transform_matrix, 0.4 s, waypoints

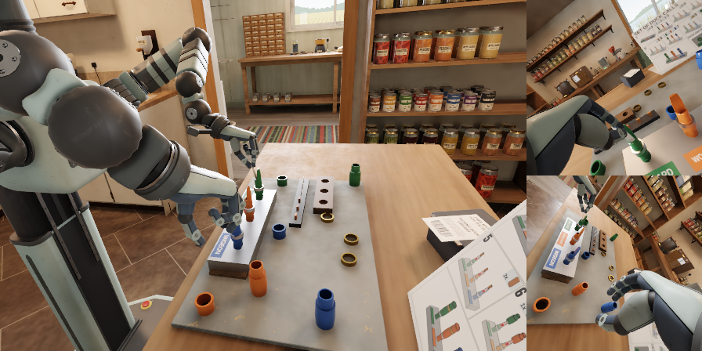R 563 -272 218, -2 2 -100, 58 81 0, 31, tips 12 18 104, 20 61 105, 5 62 105, -9 34 55. L 511 103 144, 32 -27 -91, -94 -14 -29, 0, tips 13 -34 104, 14 -43 105, 5 -37 56, -8 -35 50. Base. Camera 717 -565 460, -23 86 -45, 97 22 -8
right matrix: -0.814 0.580 -0.016 0.563 0.580 0.815 0.016 -0.272 0.022 0.004 -1.000 0.218; gripper: 0.031; thumb: 0.012 0.018 0.104; index: 0.020 0.061 0.105; middle: 0.005 0.062 0.105; ring: -0.009 0.034 0.055
left matrix: 0.053 -0.945 0.323 0.511 -0.953 -0.145 -0.268 0.103 0.300 -0.294 -0.908 0.144; gripper: 0.000; thumb: 0.013 -0.034 0.104; index: 0.014 -0.043 0.105; middle: 0.005 -0.037 0.056; ring: -0.008 -0.035 0.050
base: 0.000 0.000 0.000

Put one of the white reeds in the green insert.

right matrix: -0.815 0.580 -0.015 0.563 0.580 0.815 0.015 -0.270 0.021 0.003 -1.000 0.219; thumb: 0.012 0.017 0.104; ring: -0.009 0.034 0.056
left matrix: 0.051 -0.943 0.327 0.511 -0.952 -0.145 -0.269 0.104 0.301 -0.298 -0.906 0.142; thumb: 0.013 -0.038 0.103; index: 0.014 -0.039 0.103
